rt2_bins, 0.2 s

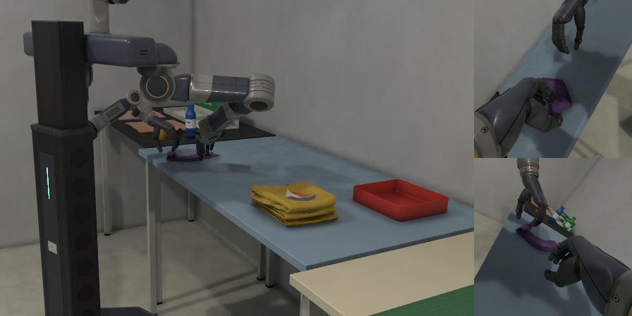R 448 -37 55, 28 32 -91, 60 67 42, 20, tips 15 30 125, 21 64 125, 4 65 125, -13 65 122, -28 67 109. L 453 154 46, 7 -10 -99, -62 78 -12, 36, tips 15 -21 124, 21 -72 126, 4 -72 125, -12 -73 121, -27 -74 109. Base. Camera -1016 -1417 564, 75 61 -25, 64 -77 2

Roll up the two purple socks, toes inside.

0 128 128 128 128 128 128 201 128 128 128 128 128 128 128 128 128 128 128 128 128 128 128 127 129 133 133 131 128 160 128 128 128 128 128 128 128 128 128 128 128 128 128 128 128 128 128 128
